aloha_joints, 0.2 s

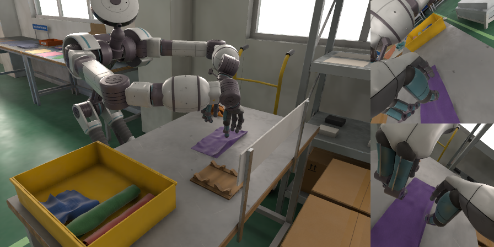R joints 113 19 -81 60 112 -72 -55, 865 31 919, -6 -1 -100, -3 100 -1, 48, tips 22 23 153, 30 92 155, 6 92 155. L joints 119 40 -89 94 109 -59 -39, 752 40 958, 4 1 -100, -5 100 1, 47, tips 21 -24 153, 30 -92 154, 6 -92 154. Torso joints 389. Base. Camera 1386 -961 1465, -56 71 -42, 78 62 1
[2.083, 0.699, -1.557, 1.644, 1.909, -1.026, -0.687, 0.40, 0.021, -0.024, 0.153, 0.030, -0.092, 0.154, 0.006, -0.092, 0.154, 1.965, 0.338, -1.406, 1.046, 1.948, -1.262, -0.968, 0.41, 0.022, 0.023, 0.153, 0.030, 0.092, 0.155, 0.006, 0.092, 0.155, 0.389, 0.000, 0.000, 0.000]

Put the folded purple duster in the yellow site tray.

[2.049, 0.674, -1.567, 1.617, 1.888, -0.996, -0.718, 0.40, 0.021, -0.024, 0.153, 0.030, -0.092, 0.154, 0.006, -0.092, 0.154, 1.955, 0.339, -1.409, 1.046, 1.944, -1.251, -0.975, 0.40, 0.021, 0.024, 0.153, 0.030, 0.092, 0.155, 0.006, 0.093, 0.155, 0.388, 0.000, 0.000, 0.000]
